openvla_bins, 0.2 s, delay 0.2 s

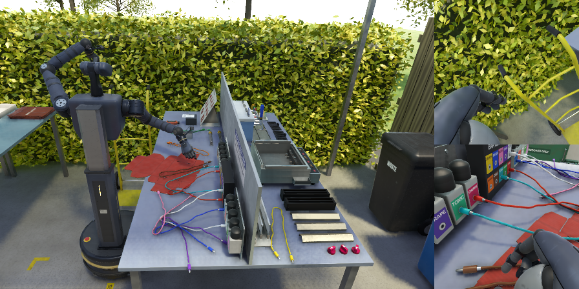R -157 91 2042, 51 72 47, 12 48 -87, 11, tips 15 27 124, 15 63 125, 6 43 73, -10 40 65, -21 39 59. L -919 -581 2164, -4 89 45, 6 45 -89, 96, tips 15 12 123, 21 -106 124, 4 -106 125, -13 -107 122, -28 -104 102. Base. Camera 1081, 4 -89 -45

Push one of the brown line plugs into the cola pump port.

146 130 142 130 104 109 18 128 125 129 127 130 129 128 128 129 128 128 129 128 128 129 128 128 128 128 128 128 255 128 128 128 128 128 128 128 128 128 128 128 128 128 128 128 128 128 128
